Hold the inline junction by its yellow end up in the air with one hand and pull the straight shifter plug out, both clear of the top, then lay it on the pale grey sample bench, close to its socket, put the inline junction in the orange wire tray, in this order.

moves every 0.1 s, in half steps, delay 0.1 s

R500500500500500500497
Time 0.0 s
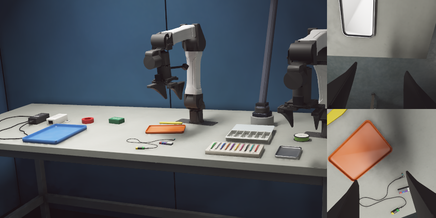C513 R509594714500600502584501445075 L614601602501600502584501445075

R491504489499506502500 L496500502497502500500
R477508472499514504493 L486498507490506499496
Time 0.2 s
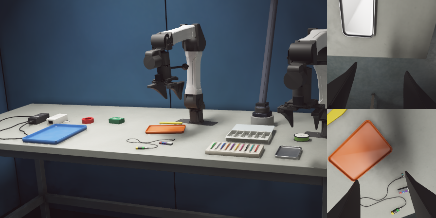C513 R509594714500600502584501445072 L614601602501600502584501445075

R459518443496528507500 L473498516479514500500
R440528413492544512492 L454496529469524502496
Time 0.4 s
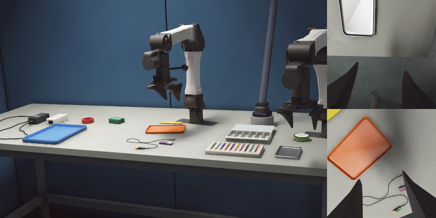C513 R506595711499600502580502441065 L613602603501600499582498443071

R426534393493554515500 L437494536461532503500
R417536383491560516493 L425494538453536502497
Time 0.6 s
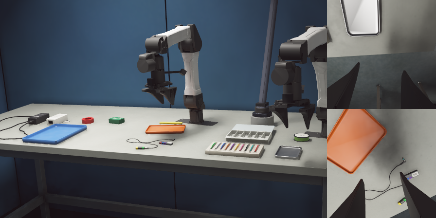C513 R500598702495600499570503429057 L608602606500599488577492436067

R418536381491560516500 L421496542451538502500
R418538384493560515492 L421498548449540501496
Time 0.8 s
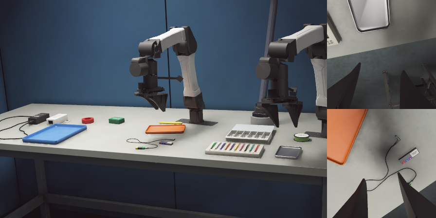C513 R493601690489599498554504416050 L600602609496596472568482429064

R423544388494560513500 L421496548449542501500
R426548390494560513495 L421494545449542501496
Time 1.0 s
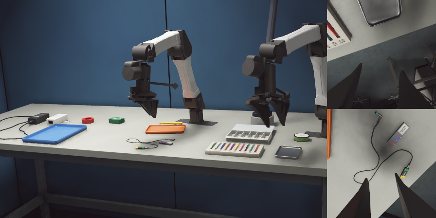C513 R485605679484599498536504407042 L592602614491590457557470424060

R434552403495556512500 L421496542449540501500
R441558412494548513500 L417500544450542499496
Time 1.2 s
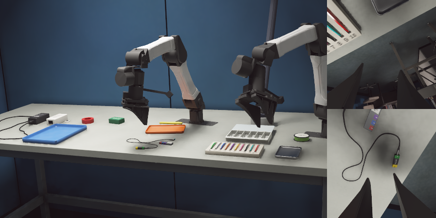C513 R478609669479598499517502401037 L583602618484582445547457423056

R462564440498536509500 L417502544449542498500
R481570470502522504500 L415506546449542498497
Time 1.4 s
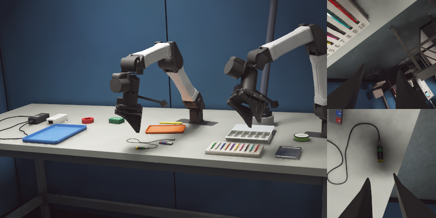C513 R472614661475597500502500400037 L575602622475572435536444425052

R492560491503512500500 L418514548450540496500
R498542499 L420514550450540496496
